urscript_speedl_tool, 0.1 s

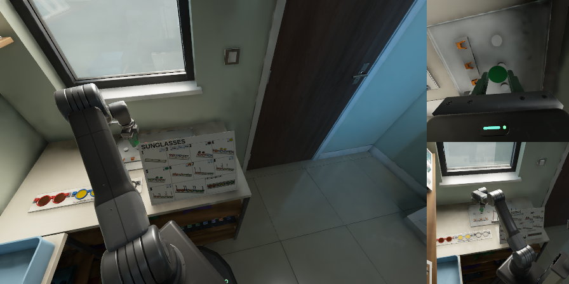R -455 705 696, 0 100 0, -11 0 99, 43. Base. Head -46 45. Camera 777, 0 71 70, 100 0 0

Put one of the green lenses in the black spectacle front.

speedl(in_tool([0.039, -0.211, -0.022, -0.01, -0.03, -0.09]), a=5)
rq_move(163)
set_base([0.000, 0.000, 0.00])
set_head([0.00, 0.00])
